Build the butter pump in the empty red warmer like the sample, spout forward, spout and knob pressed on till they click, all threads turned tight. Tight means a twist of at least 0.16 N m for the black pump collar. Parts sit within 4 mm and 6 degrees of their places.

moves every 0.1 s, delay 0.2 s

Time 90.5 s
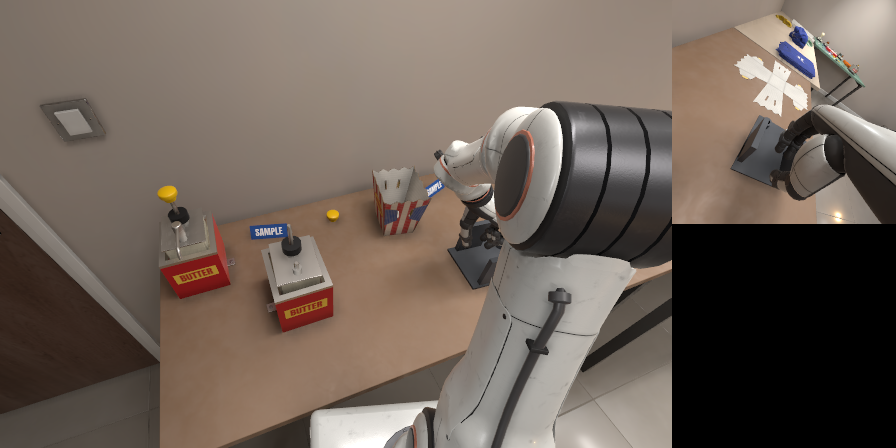C547 R593663387498600499599502516031t521540676i534593678m509592678r486557594l470556585e543539295 E496547

R547512499
R538511498
R526509498
R517509498
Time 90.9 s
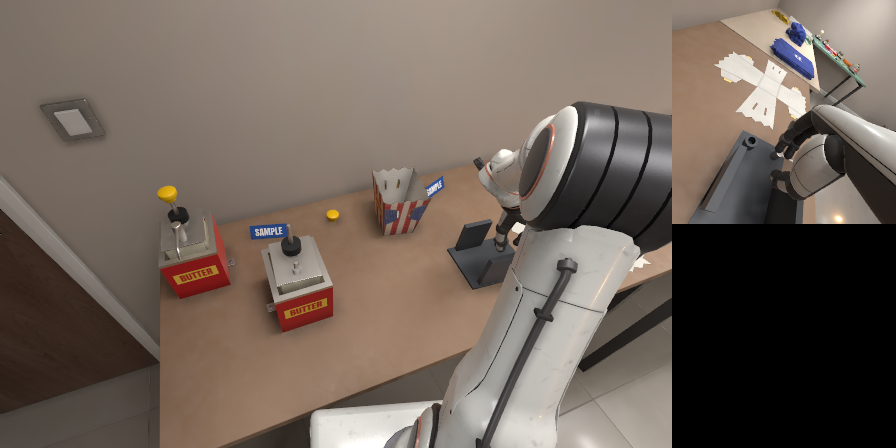C547 R614669388498600499599502515031t521540676i534593678m509592678r486557594l470556585e552543302 E496547

R509508499
R503508499
R500505499
hold
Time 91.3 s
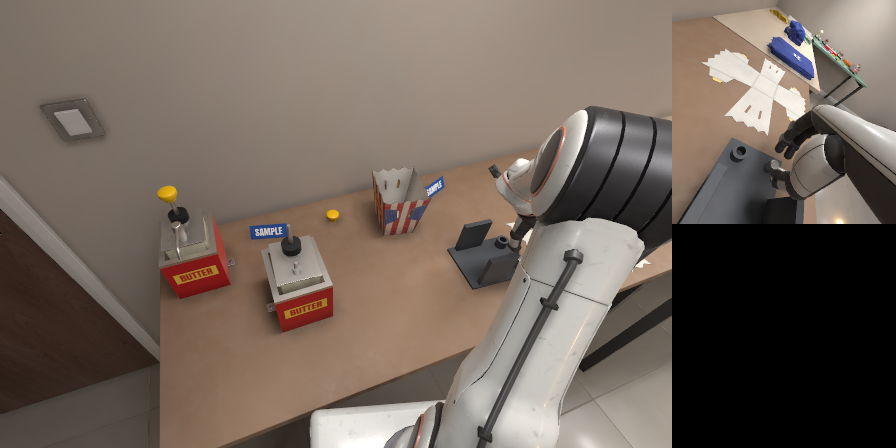C547 R624674388499600500599501515031t521540676i534593678m509592678r486557594l470556585e556546305 E496547

hold
hold
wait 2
R498498500
hold
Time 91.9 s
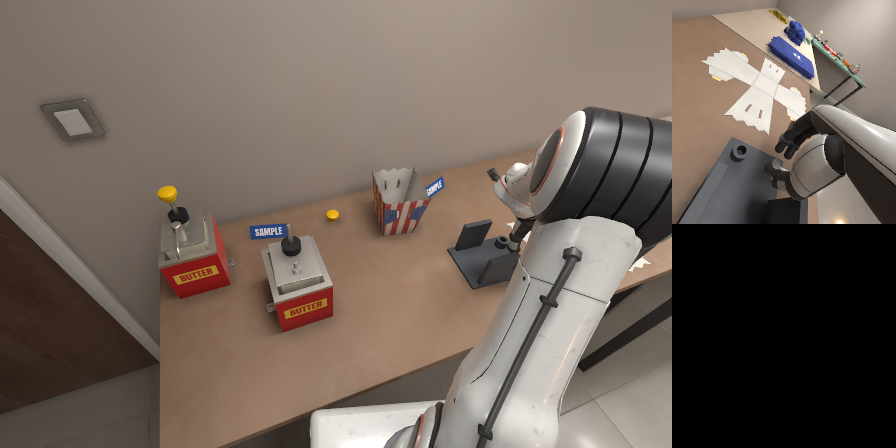C547 R625675388500600500599500515031t521540676i534593678m509592678r486557594l470556585e556546306 E496547

R499499499
hold
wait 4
R501506499t500502500m500499500
R502513499t500508498i499497499m500496498r500500498l500500498
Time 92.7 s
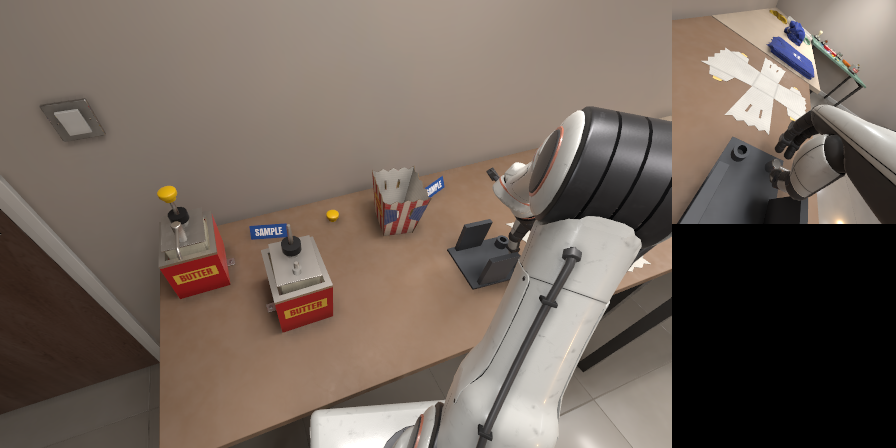C547 R624675388500600500599500515031t521540676i534593678m509592678r486557594l470556585e556546306 E496547

R501517499t500503500i500499500m500498500r499500500l500499500
R500516499t501507499i500496500m500497499r500500498l500500498
R499513499t500500501m500497501r500500501l500500501
R499508499t500501501i500496501m500496501
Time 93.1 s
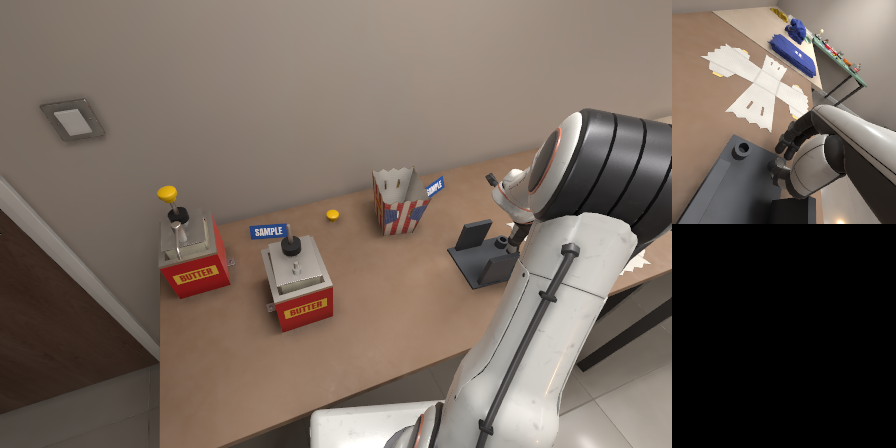C547 R625680388500600500599500515024t522545675i533591677m509590677r486557593l470555584e557548308 E496547

R500503499t499496501i500496501m500496501
R500500499500501500500t500497500i500495500m500495500
Ri500493499m500494499
Ri500493500m500494500
